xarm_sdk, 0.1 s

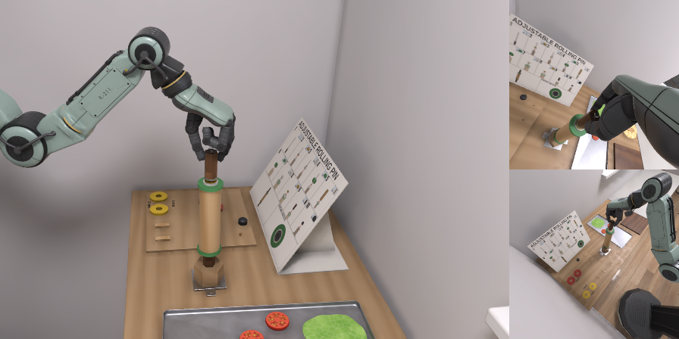R 666 -381 1151, 0 1 -100, 85 -53 0, 9, tips 19 36 148, 21 76 150, 8 52 83, -13 48 73. Camera 192 -1276 1643, 49 74 -46, 85 -52 6
arm.set_servo_cartesian([666.2, -380.8, 1151.1, -179.7, -0.7, 58.2])
arm.set_gripper_position(68)
arm.move_thumb(19.0, 36.0, 148.3)
arm.move_index(20.9, 76.1, 149.9)
arm.move_middle(8.0, 52.4, 82.6)
arm.move_ring(-13.2, 48.5, 73.2)

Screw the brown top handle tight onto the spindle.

arm.set_servo_cartesian([666.9, -381.1, 1151.5, -179.9, 0.0, 35.7])
arm.set_gripper_position(0)
arm.move_thumb(21.2, 50.1, 144.7)
arm.move_index(22.8, 62.1, 145.9)
arm.move_middle(8.0, 52.4, 79.9)
arm.move_ring(-13.2, 49.0, 71.1)
